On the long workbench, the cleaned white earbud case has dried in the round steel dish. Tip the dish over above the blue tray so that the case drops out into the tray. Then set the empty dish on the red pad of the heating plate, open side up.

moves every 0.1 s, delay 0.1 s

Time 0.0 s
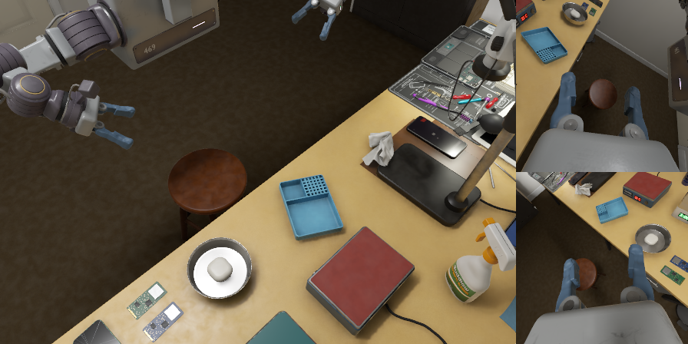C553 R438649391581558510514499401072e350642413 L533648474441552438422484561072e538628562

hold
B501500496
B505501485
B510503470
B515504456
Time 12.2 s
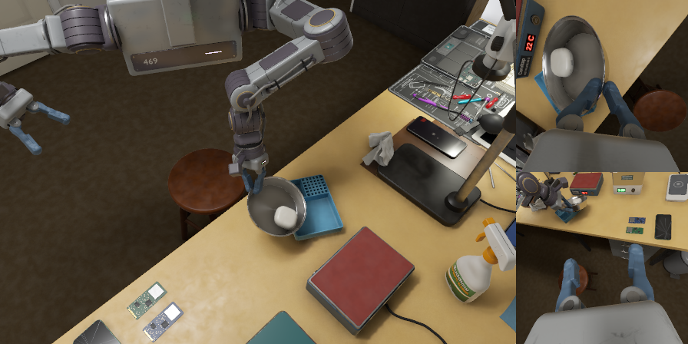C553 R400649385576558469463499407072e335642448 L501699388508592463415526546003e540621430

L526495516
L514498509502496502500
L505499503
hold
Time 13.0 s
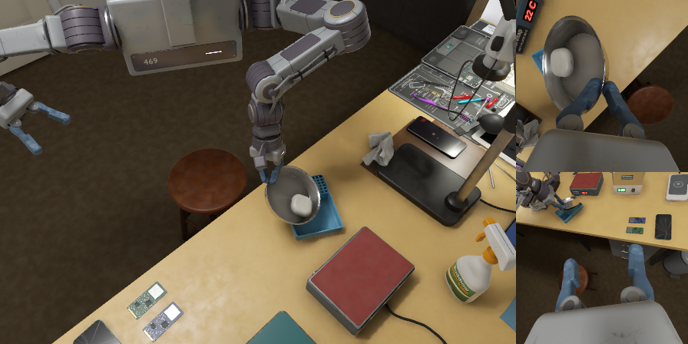C553 R400649386575558469463499407072e335642448 L508698392506594467411520540003e547620435

L501490497506497513500e517506513
L502486495508495518500e521507517
L503485495508493519500e519507516
L503486493507492520500e516506515
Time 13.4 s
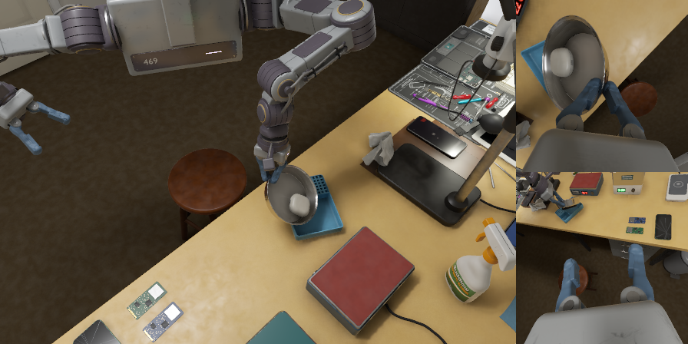C553 R400649386575558469463499407072e335642448 L508694391491596475407501537003e553622439

L503487493507491520500
L505488493506492520500
L505488494506492521500
L505490494505493521500
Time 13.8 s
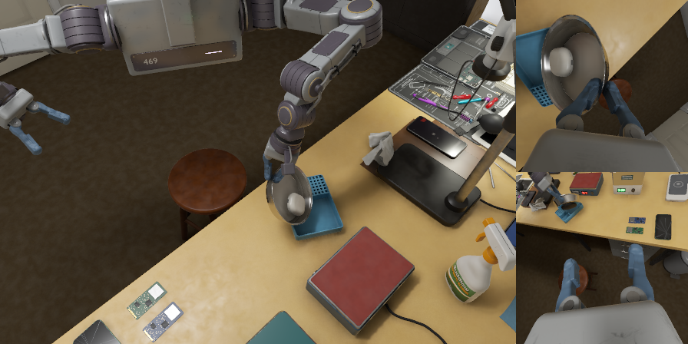C553 R400649385575558469463499407072e335642448 L510690388470593481407475526003e558625444

L505491494505494522500
L505492495504495522500
L506493495504495523500
L506493496503495523500
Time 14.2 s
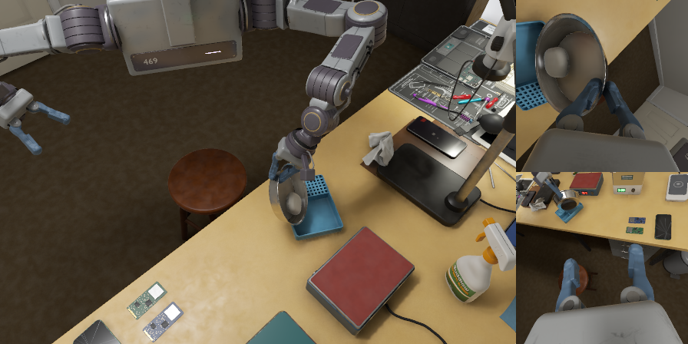C553 R400649385575558469463499407072e335642448 L511688387451585484414453519003e561628447

L507494496503495523500
L507495496502495523500
L508496496502495523500
L508496496501495523500
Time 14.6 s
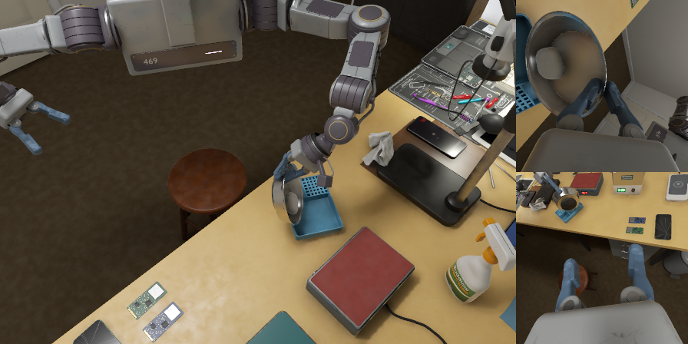C553 R400649385575558469463499407072e335642448 L513686385428567483431429512002e565634452

L508496497501495523500
L509496497500494523500
L509497498500495523500
L510496498500496523500
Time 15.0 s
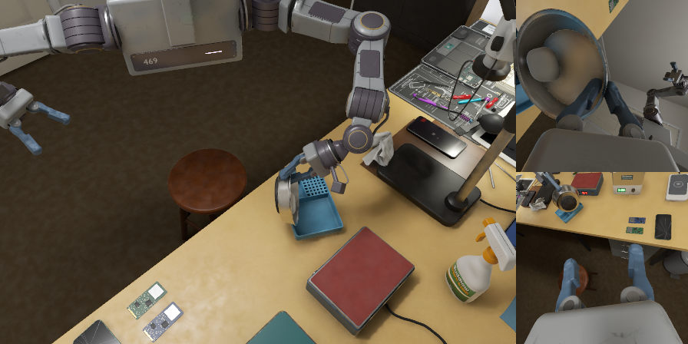C553 R400649385575558469463499407072e335642448 L516685384414546479452413507002e567641456

L511497498500497523500
L514497498499498524500
L517497499499499524500
L519498499500500524500
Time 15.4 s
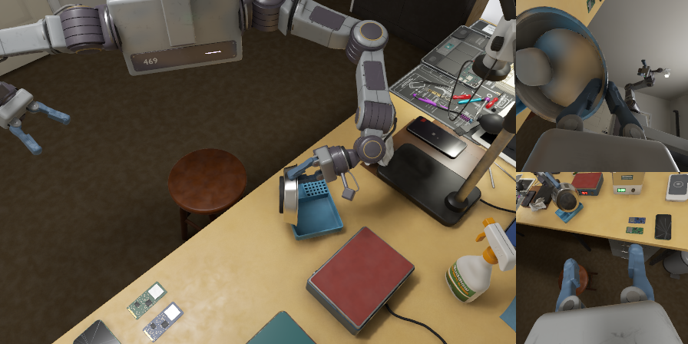C553 R400649386575558469463499407072e335642448 L520684384405521477477403506002e567649457

L521498499500500524500
L522499498500500524500
L521500499499500523500
L515501499499500516500
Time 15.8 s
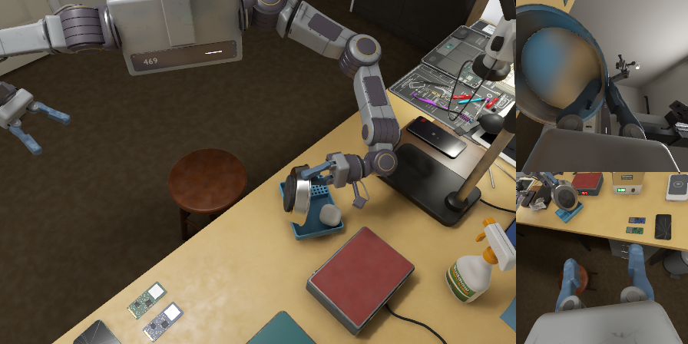C553 R400649386575558469463499407072e335642448 L528683383403495477504400506002e563658455

hold
L502500499500500503500
hold
hold
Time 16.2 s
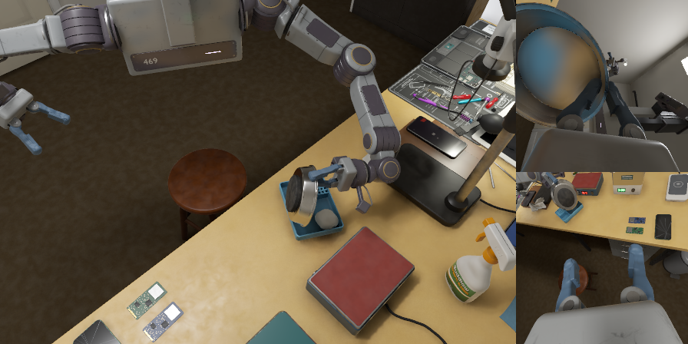C553 R400649385575558469463499407072e335642448 L530683383403488477511401506002e562661454

hold
L498492497500502494500
L497485495500504487500
L497481493500505480500
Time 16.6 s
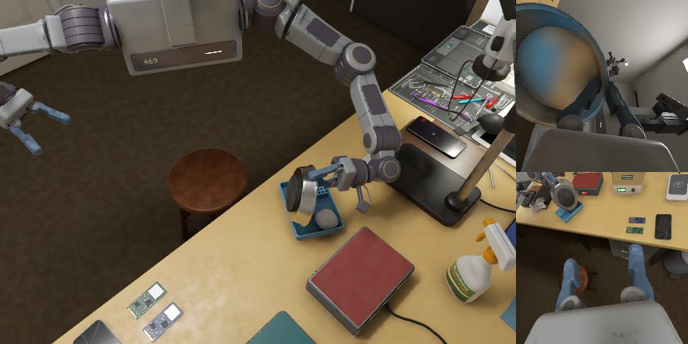C553 R400649386575558469463499407072e335642448 L529682383403491478508401506002e562660454

L497483493500506478500
L497487492499506477500
L497489492498506477500
L498490491498506477500
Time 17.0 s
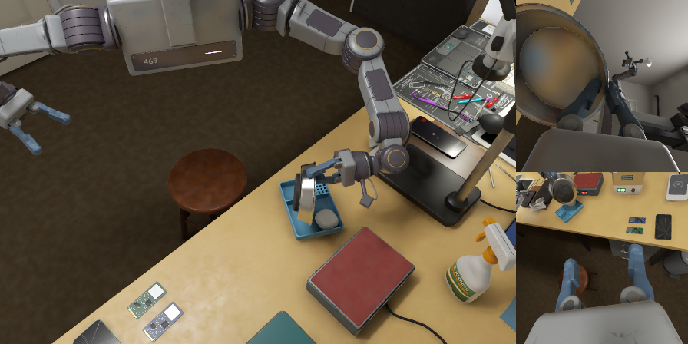C553 R400649386575558469463499407072e335642448 L528677380403519486480402508002e563644449

L500492491498506477500
L500494491497506477500
L501495491496506477500
L502497490496505476500
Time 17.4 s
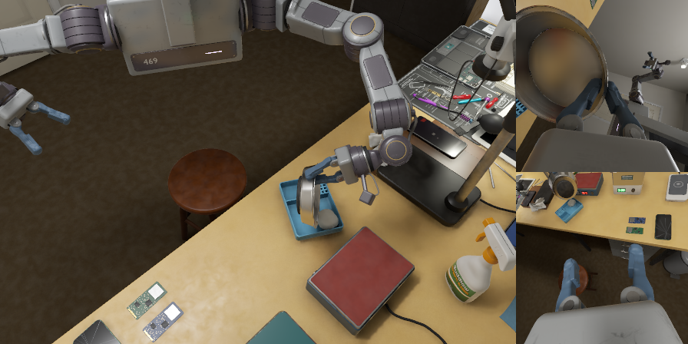C553 R400649385575558469463499407072e335642448 L527675377411544491455411513002e559632444

L502498490495506477500
L503501490495506477500
L503502490495506477500
L504504490494506477500
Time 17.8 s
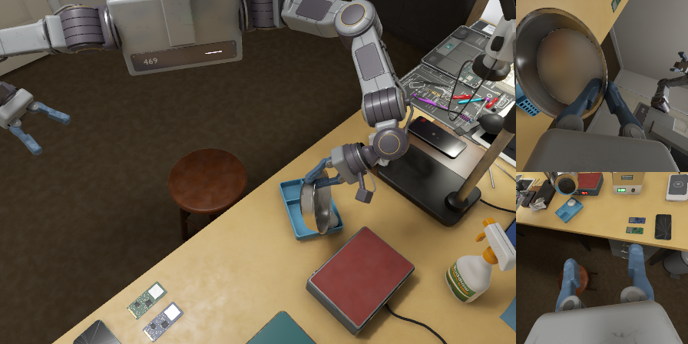C553 R400649385575558469463499407072e335642448 L528675374423563493437425521002e555624441

L505505490493506477500
L505506490493506478500
L506506490493506478500
L507507490492506478500
